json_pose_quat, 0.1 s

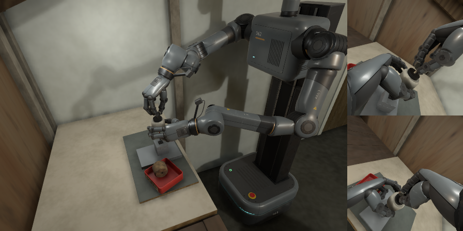R 691 62 233, 5 2 -100, 97 25 6, 5, tips 16 32 124, 24 51 124, 6 56 124, -14 43 56. L 692 64 170, 37 -88 -30, -92 -39 0, 64, tips 17 -6 124, 27 -87 125, 6 -87 125, -13 -40 67. Base. Camera 855 707 653, -28 -78 -55, -92 38 -6
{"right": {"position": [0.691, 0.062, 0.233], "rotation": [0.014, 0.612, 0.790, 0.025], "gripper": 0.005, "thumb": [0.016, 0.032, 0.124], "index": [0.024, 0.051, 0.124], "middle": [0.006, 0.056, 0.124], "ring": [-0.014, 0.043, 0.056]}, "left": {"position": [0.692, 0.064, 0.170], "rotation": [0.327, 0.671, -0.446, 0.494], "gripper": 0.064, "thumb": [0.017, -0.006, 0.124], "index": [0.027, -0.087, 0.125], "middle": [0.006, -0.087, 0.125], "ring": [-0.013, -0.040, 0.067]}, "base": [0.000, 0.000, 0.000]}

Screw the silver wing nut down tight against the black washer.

{"right": {"position": [0.691, 0.062, 0.230], "gripper": 0.000, "thumb": [0.018, 0.054, 0.117], "index": [0.023, 0.041, 0.120], "middle": [0.006, 0.045, 0.119]}, "left": {"thumb": [0.016, -0.007, 0.124], "index": [0.028, -0.087, 0.125], "ring": [-0.013, -0.041, 0.066]}}
